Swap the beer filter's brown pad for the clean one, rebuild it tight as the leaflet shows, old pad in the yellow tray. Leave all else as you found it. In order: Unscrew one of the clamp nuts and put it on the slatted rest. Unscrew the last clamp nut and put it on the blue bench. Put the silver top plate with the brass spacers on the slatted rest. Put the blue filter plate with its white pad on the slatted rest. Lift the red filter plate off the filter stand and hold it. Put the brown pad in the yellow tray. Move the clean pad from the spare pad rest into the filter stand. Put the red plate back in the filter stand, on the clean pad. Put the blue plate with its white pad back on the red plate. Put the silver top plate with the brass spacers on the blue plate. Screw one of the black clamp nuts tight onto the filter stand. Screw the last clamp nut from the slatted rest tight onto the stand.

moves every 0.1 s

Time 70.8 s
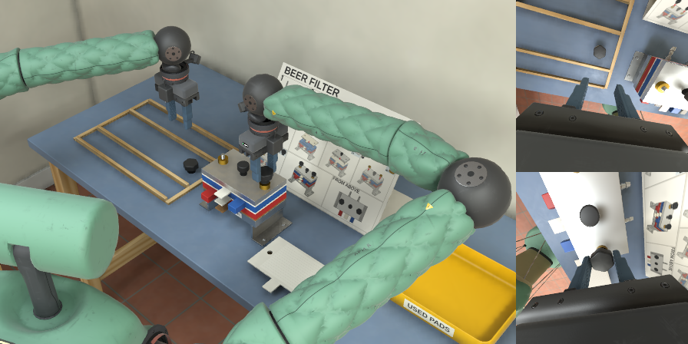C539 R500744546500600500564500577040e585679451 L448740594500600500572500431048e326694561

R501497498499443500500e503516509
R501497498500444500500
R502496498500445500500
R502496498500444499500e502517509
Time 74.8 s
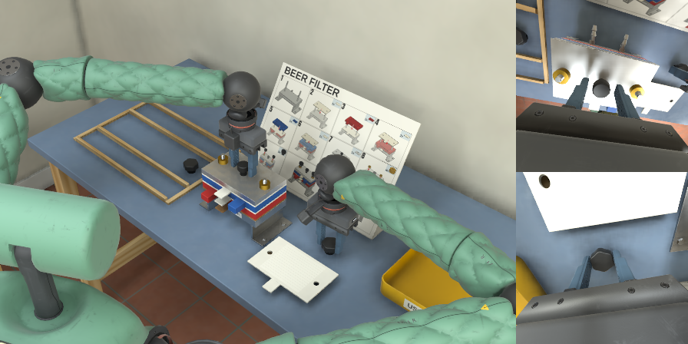C539 R538781524500600500422500563040e606716418 L488749557500600500572500431048e362691564

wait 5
L498499500
hold
hold
hold
R499499499500500500510 L499498499500500500470
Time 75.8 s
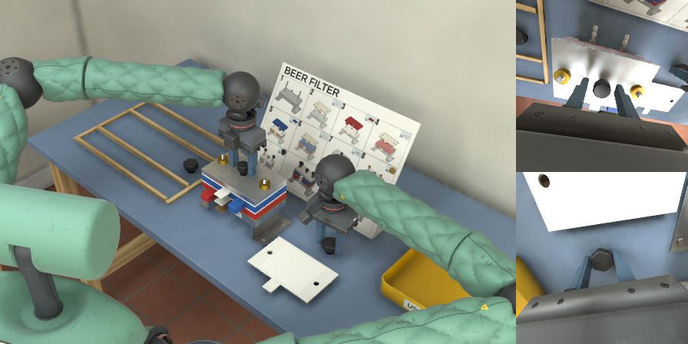C539 R538781524500600500422500563040e606716418 L488749558500600500572500431048e361691564

R499499499500500500508
hold
hold
hold
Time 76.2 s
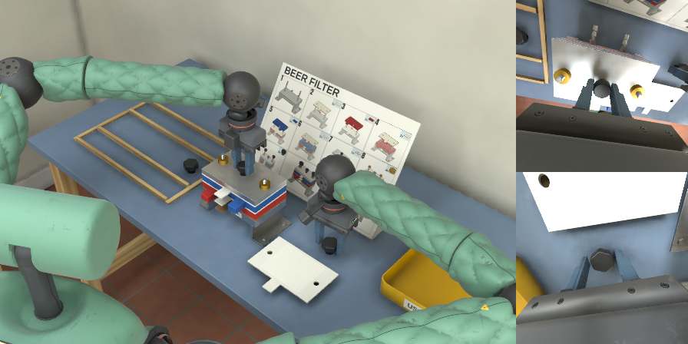C539 R538781524500600500422500563048e606716418 L488749558500600500572500431029e362691564

hold
R499491500 L498495499
R499479500 L498488499
R497468496 L499476499e505491497
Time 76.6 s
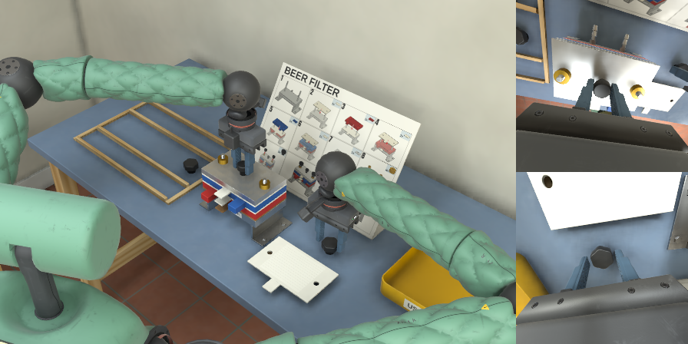C539 R538778524500600500422500563048e606715418 L488748558500600500572500431029e361691564

R494464491 L499463499e505485495
R491464482500501500488 L496456504e503486495
R486468472500503500500 L492461514e499492497
R483472466500504500500 L487476527e494500500
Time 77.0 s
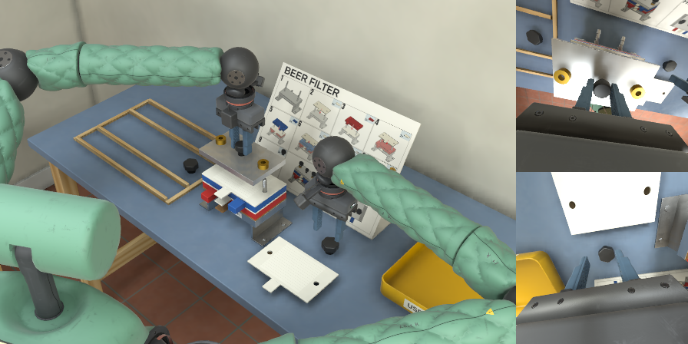C539 R535764517500600500424500564044e606711413 L487734560500600500572500431029e360684562

R481474465500503500500 L481493540e490508503
R481475465499503500500 L477503549e488514505
R482476465499503500500 L476505551e489515505
R485479470 L476504551e491514504
